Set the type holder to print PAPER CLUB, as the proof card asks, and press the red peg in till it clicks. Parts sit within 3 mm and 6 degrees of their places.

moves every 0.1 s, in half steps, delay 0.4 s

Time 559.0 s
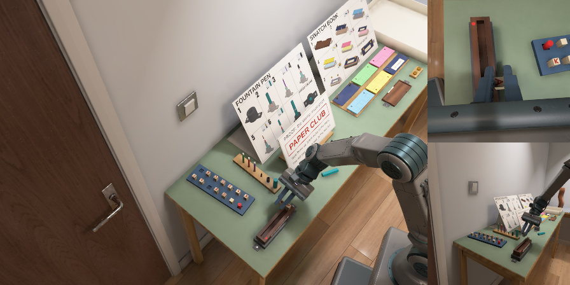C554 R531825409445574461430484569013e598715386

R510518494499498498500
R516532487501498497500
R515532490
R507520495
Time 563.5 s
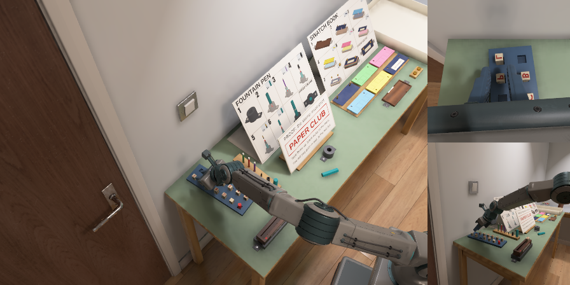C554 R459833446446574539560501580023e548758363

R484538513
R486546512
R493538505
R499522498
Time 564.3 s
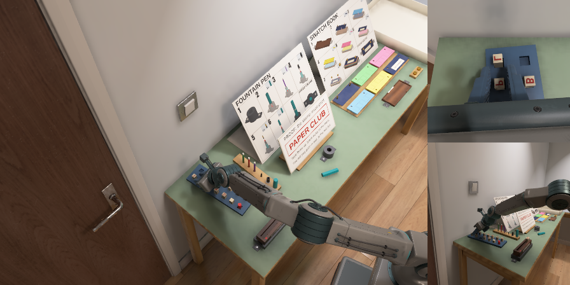C554 R457841448446574540560501580023e546764366

R500500500501500502477
hold
hold
hold
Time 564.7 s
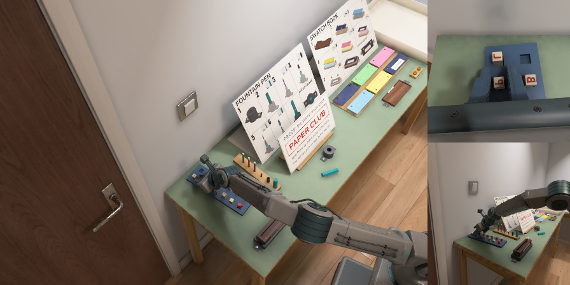C554 R457842448446574540560501580023e546765367

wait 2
R500490500
R500478500
R502462499
R503452497497498497500
R519440488491488488500
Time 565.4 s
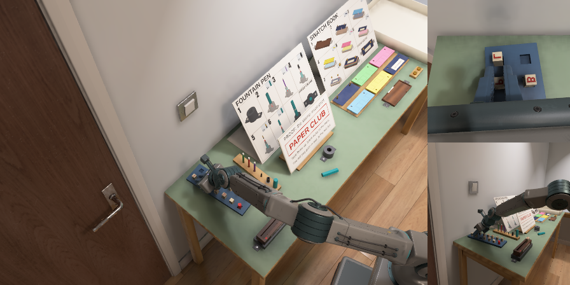C554 R457842448445573540560501580013e546764367

R539434478484478476500
R562450467480466461500
R576474459477458449500
R587494453478452444500
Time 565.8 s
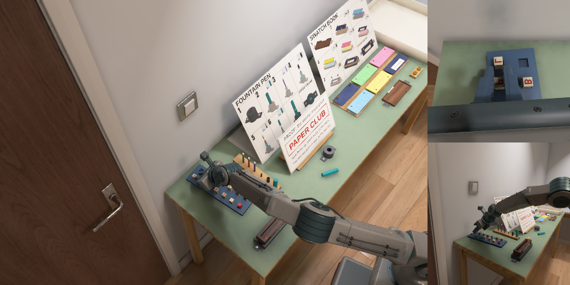C554 R457836448445574539560501580013e547761366

R592498450482448445500
R603502444488442449500e509482490
R610502437494438459500
R613500433501434480500
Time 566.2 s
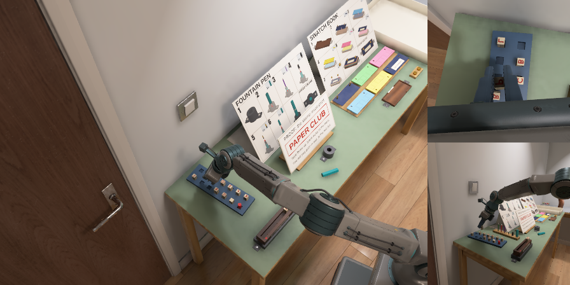C554 R468826442459589519541500591013e551753369

R616500434501432502500
R609504439499434524500
R600504443494438539500
R593504446489444548500
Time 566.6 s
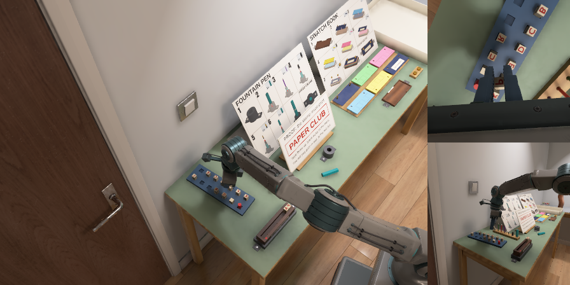C554 R488826431487599501503500600013e554747367

R585502449483446550500e599436559
R575500455479450549500
R564500460477456546500
R548498470481466538500
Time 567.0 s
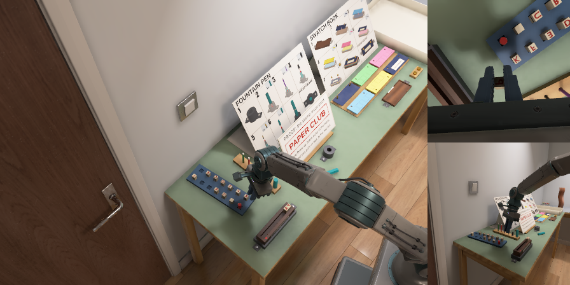C554 R509826418475596493459496591013e572725363

R532498478485476527500
R517498489491488514500
hold
hold
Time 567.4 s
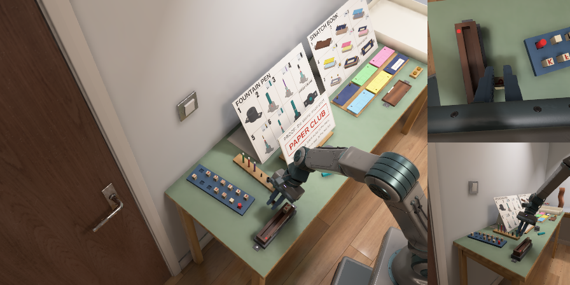C554 R525826409450581469433487573013e588716375

hold
hold
hold
R510518494
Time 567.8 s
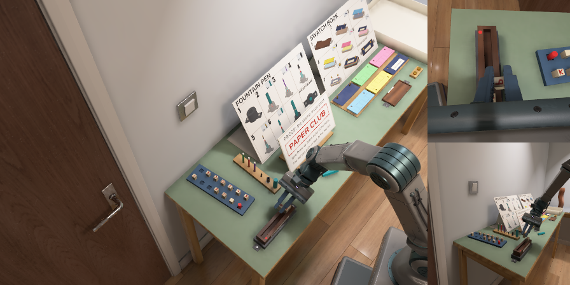C554 R529825406444571458428482567013e590716380

R519532488
R515534490
R507522495
R503512497499498498500
R505506496
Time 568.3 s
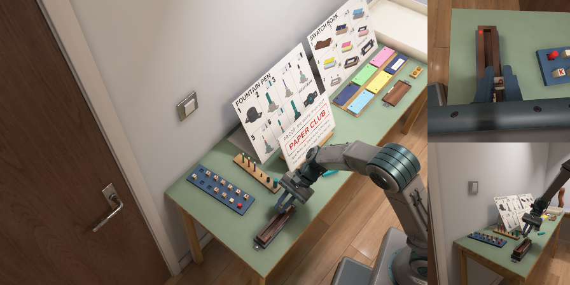C554 R530826406444572458428483567013e590717380

R501504497496500495500
R500504500494500491500
R499504503488500487500
R497504503486500486500
